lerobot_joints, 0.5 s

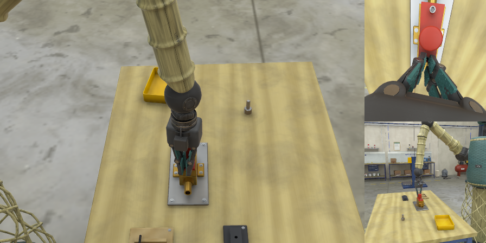R joints 134 22 -16 121 -13 -10 -54, 549 -458 93, -1 0 -100, 64 -77 -1, 8. Torso joints 789. Base. Camera 15 -1209 1026, 44 62 -65, 79 -61 -5
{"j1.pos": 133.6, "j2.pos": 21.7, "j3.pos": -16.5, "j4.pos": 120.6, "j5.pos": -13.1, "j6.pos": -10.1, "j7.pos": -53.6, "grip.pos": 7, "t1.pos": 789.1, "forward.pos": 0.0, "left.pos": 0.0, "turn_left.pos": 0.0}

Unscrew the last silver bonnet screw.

{"j1.pos": 134.3, "j2.pos": 24.7, "j3.pos": -14.8, "j4.pos": 119.5, "j5.pos": -31.6, "j6.pos": -11.9, "j7.pos": -73.4, "grip.pos": 21, "t1.pos": 789.2, "forward.pos": -0.1, "left.pos": 0.0, "turn_left.pos": 0.0}
